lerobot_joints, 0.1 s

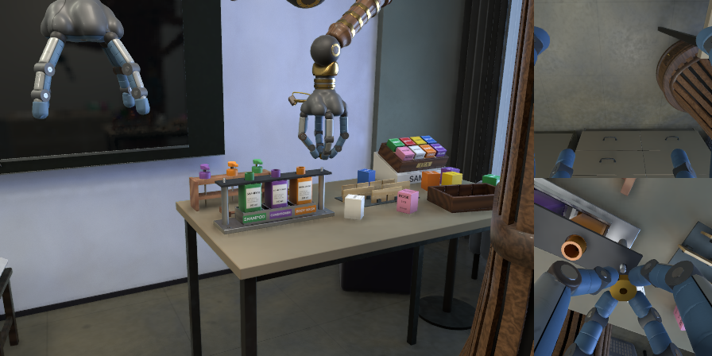R joints 67 82 -139 117 54 -53 -148, 440 -364 184, 0 0 -100, -82 -57 0, 24, tips 0 -21 179, 22 0 178, 0 23 179, -22 0 179. L joints -50 57 86 104 -58 -100 48, 650 265 360, 0 0 -100, 13 -99 0, 195, tips 0 110 179, 110 0 179, 0 -110 179, -110 0 179. Torso joints 654. Base. Camera -4 834 418, 45 -86 -24, -89 -46 0
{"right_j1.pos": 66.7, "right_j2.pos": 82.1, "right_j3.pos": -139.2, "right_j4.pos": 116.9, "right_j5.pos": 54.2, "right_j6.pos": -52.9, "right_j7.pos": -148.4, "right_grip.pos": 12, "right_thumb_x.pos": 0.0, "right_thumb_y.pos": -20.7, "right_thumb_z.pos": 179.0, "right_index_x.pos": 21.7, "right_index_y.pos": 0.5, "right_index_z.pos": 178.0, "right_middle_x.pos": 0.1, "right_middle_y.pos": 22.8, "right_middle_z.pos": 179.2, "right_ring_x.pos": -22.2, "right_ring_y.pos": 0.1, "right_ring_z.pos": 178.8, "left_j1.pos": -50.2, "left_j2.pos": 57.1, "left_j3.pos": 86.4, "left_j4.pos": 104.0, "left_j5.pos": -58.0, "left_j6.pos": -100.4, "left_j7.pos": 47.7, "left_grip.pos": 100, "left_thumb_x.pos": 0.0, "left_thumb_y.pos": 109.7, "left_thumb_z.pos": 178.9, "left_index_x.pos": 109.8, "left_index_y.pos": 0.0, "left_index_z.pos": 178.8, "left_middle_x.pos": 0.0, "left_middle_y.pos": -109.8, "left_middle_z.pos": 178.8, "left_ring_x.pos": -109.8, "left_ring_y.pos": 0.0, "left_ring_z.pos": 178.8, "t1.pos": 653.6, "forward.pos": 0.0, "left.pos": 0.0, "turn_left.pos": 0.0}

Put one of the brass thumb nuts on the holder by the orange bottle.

{"right_j1.pos": 66.4, "right_j2.pos": 81.3, "right_j3.pos": -139.5, "right_j4.pos": 115.8, "right_j5.pos": 53.9, "right_j6.pos": -52.6, "right_j7.pos": -148.4, "right_grip.pos": 5, "right_thumb_x.pos": 0.0, "right_thumb_y.pos": -6.6, "right_thumb_z.pos": 171.1, "right_index_x.pos": 4.5, "right_index_y.pos": 0.2, "right_index_z.pos": 168.2, "right_middle_x.pos": -0.7, "right_middle_y.pos": 1.4, "right_middle_z.pos": 167.6, "right_ring_x.pos": -1.3, "right_ring_y.pos": -0.9, "right_ring_z.pos": 166.7, "left_j1.pos": -50.1, "left_j2.pos": 57.1, "left_j3.pos": 86.4, "left_j4.pos": 104.0, "left_j5.pos": -58.0, "left_j6.pos": -100.4, "left_j7.pos": 47.7, "left_grip.pos": 100, "left_thumb_x.pos": 0.0, "left_thumb_y.pos": 109.7, "left_thumb_z.pos": 178.9, "left_index_x.pos": 109.8, "left_index_y.pos": 0.0, "left_index_z.pos": 178.8, "left_middle_x.pos": 0.0, "left_middle_y.pos": -109.8, "left_middle_z.pos": 178.8, "left_ring_x.pos": -109.8, "left_ring_y.pos": 0.0, "left_ring_z.pos": 178.8, "t1.pos": 653.5, "forward.pos": 0.1, "left.pos": 0.0, "turn_left.pos": 0.0}
